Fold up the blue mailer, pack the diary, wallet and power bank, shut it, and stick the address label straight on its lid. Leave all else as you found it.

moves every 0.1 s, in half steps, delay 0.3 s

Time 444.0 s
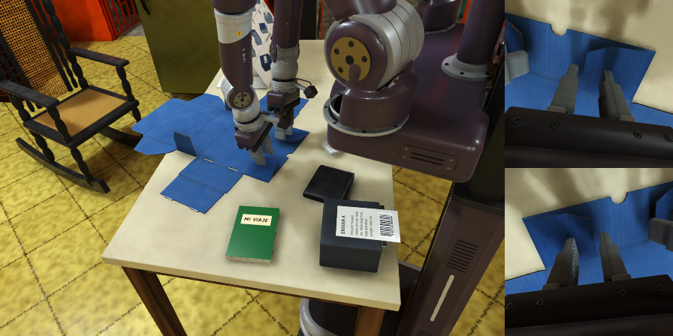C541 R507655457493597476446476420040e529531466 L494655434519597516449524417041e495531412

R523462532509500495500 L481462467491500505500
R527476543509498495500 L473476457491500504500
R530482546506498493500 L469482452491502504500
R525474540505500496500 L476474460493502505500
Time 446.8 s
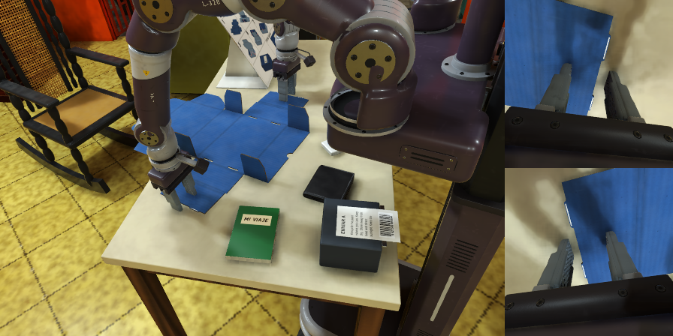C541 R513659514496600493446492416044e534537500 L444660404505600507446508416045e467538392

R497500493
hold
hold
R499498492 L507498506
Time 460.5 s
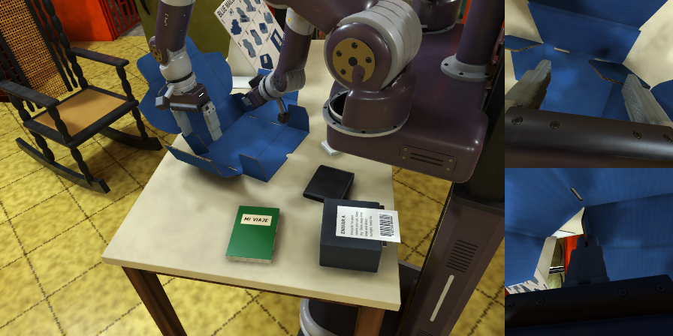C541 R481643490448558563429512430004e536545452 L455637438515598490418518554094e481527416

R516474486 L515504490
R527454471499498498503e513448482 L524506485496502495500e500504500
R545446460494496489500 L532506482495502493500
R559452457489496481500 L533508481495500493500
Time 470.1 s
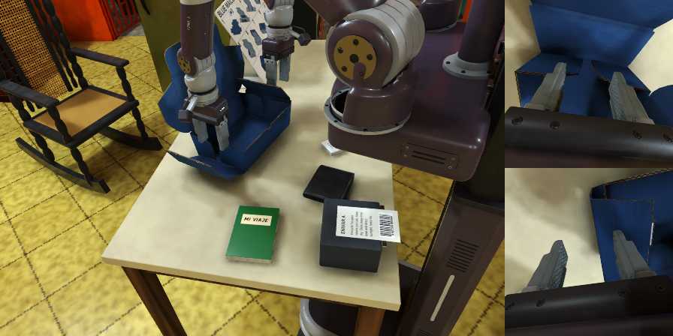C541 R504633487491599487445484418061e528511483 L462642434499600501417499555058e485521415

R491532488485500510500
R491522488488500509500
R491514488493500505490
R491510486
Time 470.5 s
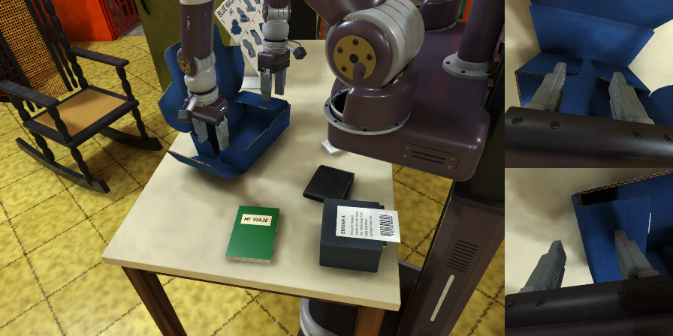C541 R501641482486597479446474420065e525518485 L462642434499600501417499555058e485521415

R491510486499500498491
R496516489498500490500
R501522491497498482505
R505528492499498475500
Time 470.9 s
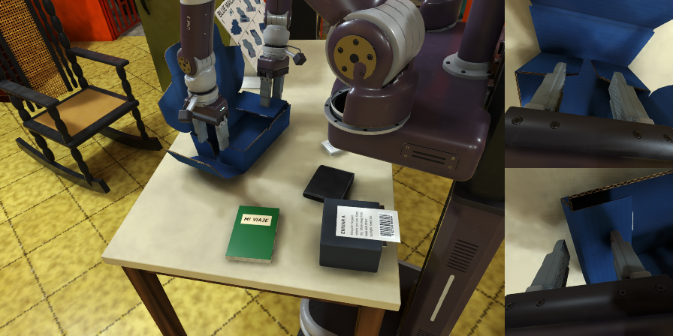C541 R499643479484596476447471421046e524521485 L462642434499600501417499555058e485521415

R510530492501498470505
R512528493501498470500
R514526497503496469494
R515522499503494467500
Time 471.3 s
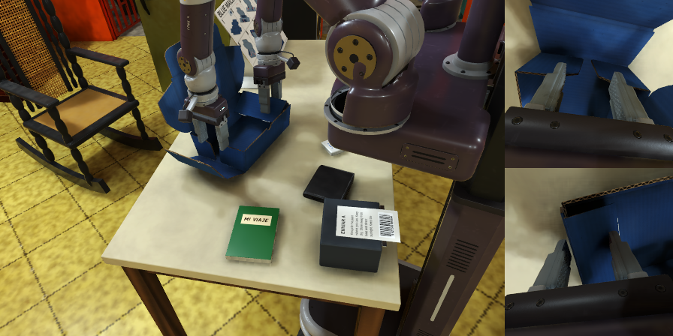C541 R500648477501597474443479420053e519527483 L462642434499600501417499555058e485521415

R518520502503494469490
R520522501502496471500
R520522501500496477490
R523520504502494476500
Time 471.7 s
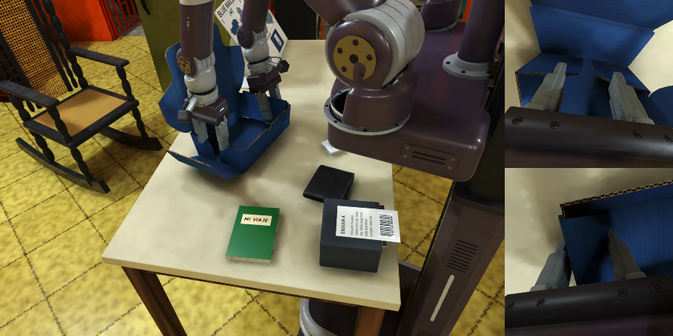C541 R502651477522594476443492418044e515534480 L462642434499600501417499555058e485521415

R526518507503492473490
R527516509505492474490
R526516512507492478490
R523514511506492483490
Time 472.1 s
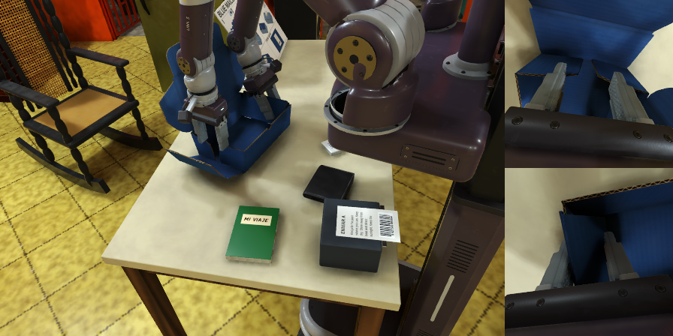C541 R503651478535591476444499417039e514539480 L462642434500600501416499555058e485521415

R522514507505494485490
R518514504
R518514504505494490490
R516514503505494490490
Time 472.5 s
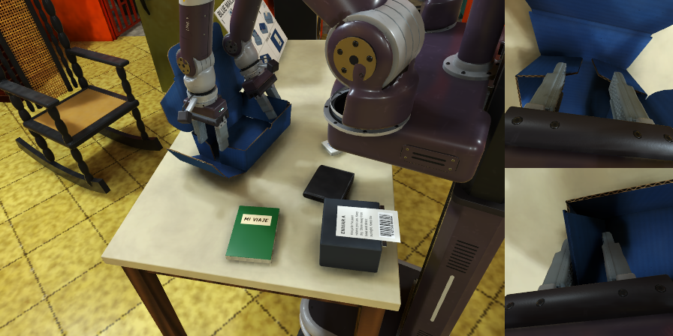C541 R504651479540589477446503416035e513541479 L462642434499600501416499555058e485521415

R516514503505496490490
R515514501503496490490
R515514501503496490490
R515512499505496492490
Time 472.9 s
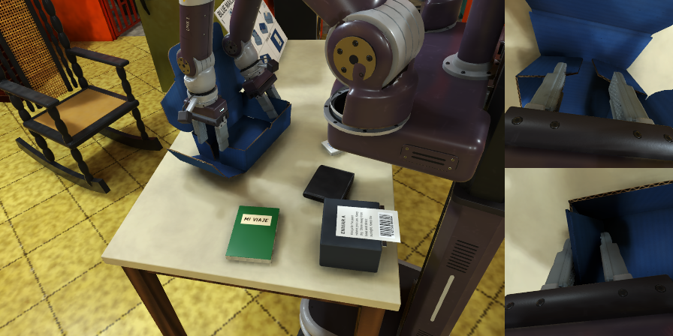C541 R504651479541589478446504416030e513541479 L462642434499600501416499555057e485521415

R513512500505496492490
R512512498505496492490
R512512498504496492490
R511510496504496492490
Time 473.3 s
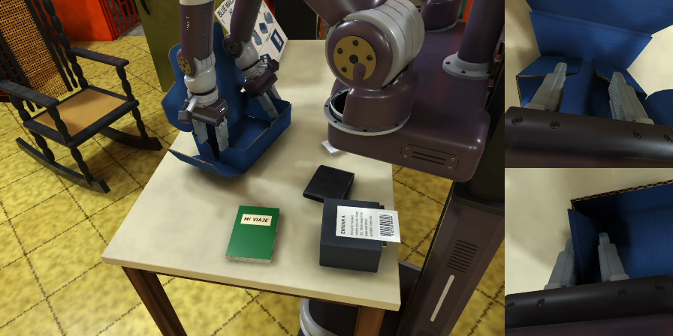C541 R505651480541588478446504416026e513541480 L462642434499600501417499555057e485521415

R511512496505496490497
R508518493504496492497
R507524491500498494500
R505528492
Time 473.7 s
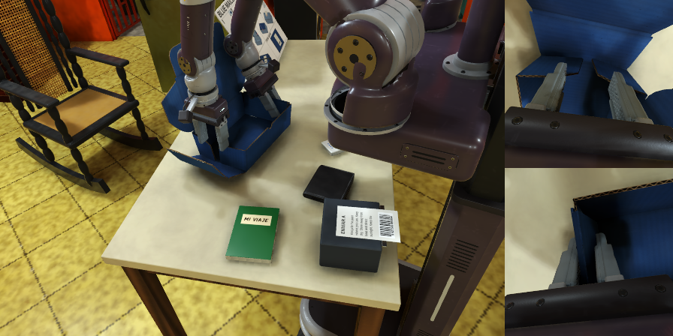C541 R505652480541588478446505416020e513541480 L462642434499600500417499555056e485521415

R505530492
R504528492500496496500
R506528493500496496508
R505530492
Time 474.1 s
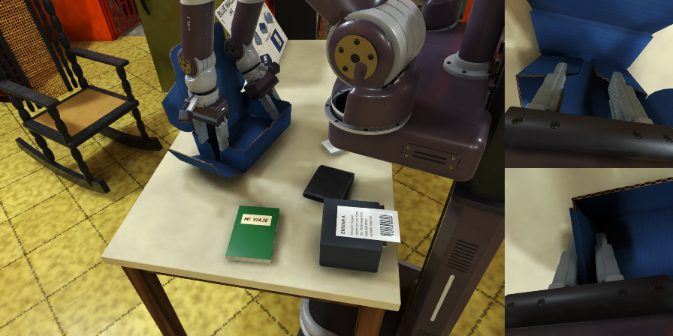C541 R506654480541588477446504416021e513544480 L462642434499600501417499555056e485521415

R507530491
R509530490
R508530488
R510530488
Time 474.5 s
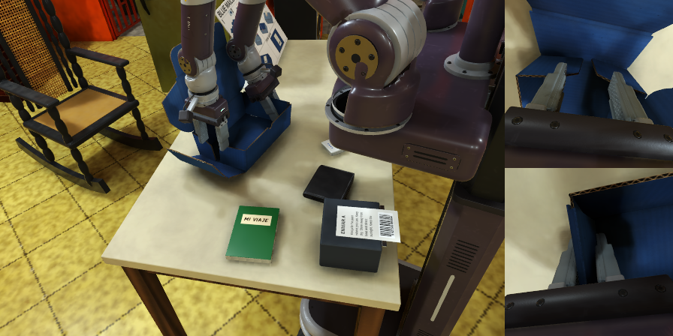C541 R505655481538590480446504416021e513543480 L462642434499600501417499555056e485521415

hold
hold
R510526488491498482510
R510514486491498486506
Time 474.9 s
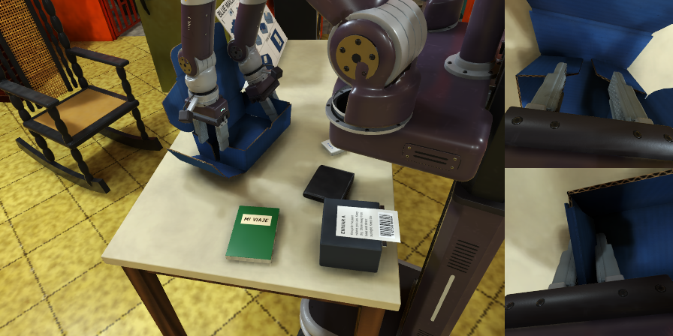C541 R505656481537591481446504416021e513543480 L462642434499600501417499555056e485522415

R508498486490500491500
R504478492496500501500
R494458500504500516500
R481440511512500526500
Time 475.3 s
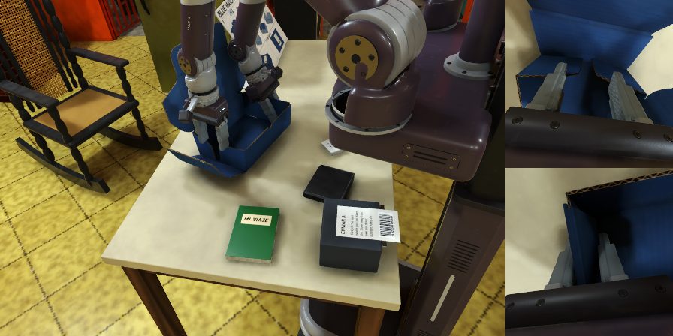C541 R505655480536591479445503416027e513542480 L462642434499600501417499555056e485521415

R475436518517500528500
R470440522522500526500
R468448523529498521500
R471464519529498515497
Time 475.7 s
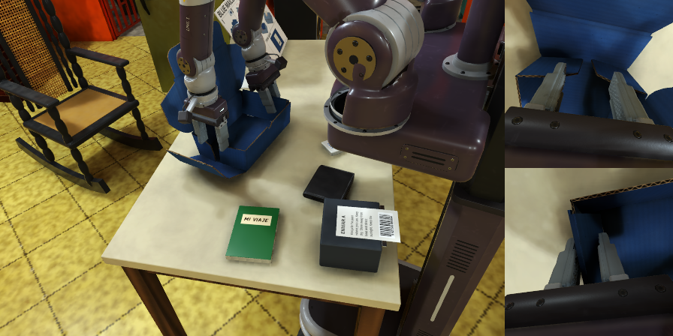C541 R502645482520597487445500417027e517526478 L462642434499600501416499555058e485521414

R475478514525498510500
R484490508517500504500
hold
R496500501
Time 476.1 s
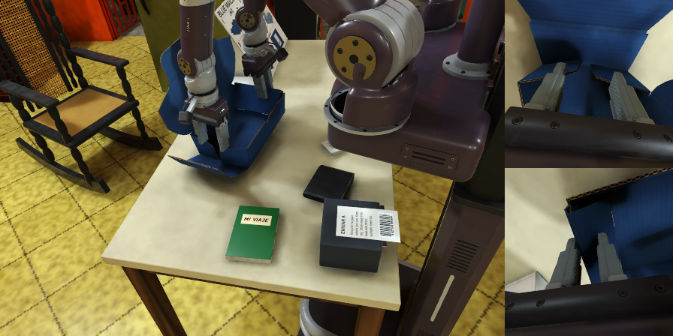C541 R496636486508599507445510417025e520517472 L462642434499600500416499555058e485522415

hold
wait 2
R496504500504500499490
R494506500509500495490
R491510499507502497491
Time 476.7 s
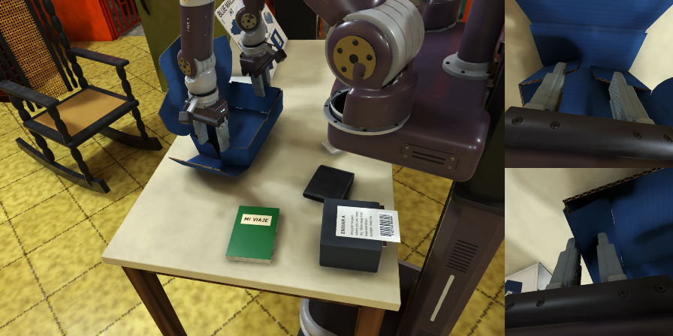C541 R495636486508599510445513417025e520517471 L462642434499600500416499555058e485522415

R492514496503502501491 L502514499
R492520495499502503493 L503500497
R491522493499502503493 L503482497
R495520493501504502493 L494466496499494498500
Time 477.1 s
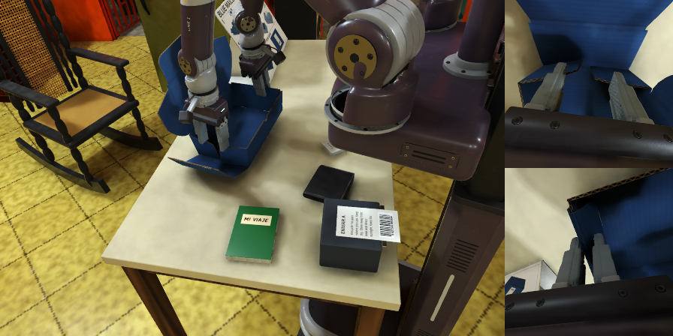C541 R496637487511598515446518418014e518518469 L462642434499600500417499555057e485522415

R503516497502504499494 L485454495501484497500
R504512500502502499495 L477454485502466493500
R504512500502502499495 L474460476503448490500
R502510499 L468464467502440489500
